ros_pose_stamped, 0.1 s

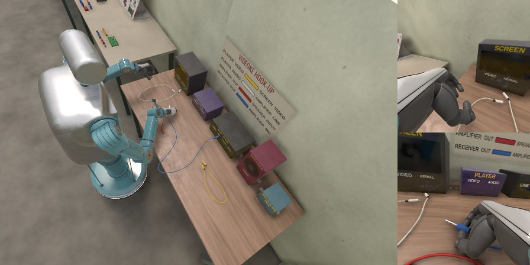R 502 26 -3, 24 51 -83, 92 -40 2, 3, tips 18 33 106, 18 58 108, 6 43 74. L 493 278 116, 46 -45 -77, -70 -71 0, 15, tips 17 -26 106, 17 -68 108, 6 -44 74. Base. Camera 109 -737 1196, 35 37 -86, 85 -51 13
right_pose: {position: {x: 0.5024, y: 0.0262, z: -0.0027}, orientation: {x: -0.799, y: -0.525, z: -0.251, w: 0.155}}
right_gripper: {position: 0.0030}
right_thumb: {thumb_x: 0.0179, thumb_y: 0.0327, thumb_z: 0.1064}
right_index: {index_x: 0.0183, index_y: 0.0581, index_z: 0.1084}
right_middle: {middle_x: 0.0061, middle_y: 0.0433, middle_z: 0.0742}
left_pose: {position: {x: 0.4928, y: 0.2778, z: 0.1157}, orientation: {x: 0.869, y: -0.357, z: 0.317, w: 0.131}}
left_gripper: {position: 0.0148}
left_thumb: {thumb_x: 0.0172, thumb_y: -0.0261, thumb_z: 0.1062}
left_index: {index_x: 0.0171, index_y: -0.0679, index_z: 0.1079}
left_middle: {middle_x: 0.0064, middle_y: -0.0437, middle_z: 0.0744}
base: {forward: 0.0000, left: 0.0000, turn_left: 0.000}

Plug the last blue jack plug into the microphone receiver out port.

right_pose: {position: {x: 0.5026, y: 0.0264, z: -0.0038}, orientation: {x: -0.799, y: -0.525, z: -0.250, w: 0.154}}
right_gripper: {position: 0.0000}
right_thumb: {thumb_x: 0.0189, thumb_y: 0.0403, thumb_z: 0.1024}
right_index: {index_x: 0.0203, index_y: 0.0500, index_z: 0.1034}
right_middle: {middle_x: 0.0061, middle_y: 0.0434, middle_z: 0.0713}
left_pose: {position: {x: 0.4930, y: 0.2778, z: 0.1157}, orientation: {x: 0.869, y: -0.357, z: 0.317, w: 0.131}}
left_gripper: {position: 0.0154}
left_thumb: {thumb_x: 0.0168, thumb_y: -0.0252, thumb_z: 0.1066}
left_index: {index_x: 0.0172, index_y: -0.0678, index_z: 0.1077}
left_middle: {middle_x: 0.0064, middle_y: -0.0438, middle_z: 0.0747}
base: {forward: 0.0002, left: 0.0000, turn_left: 0.000}
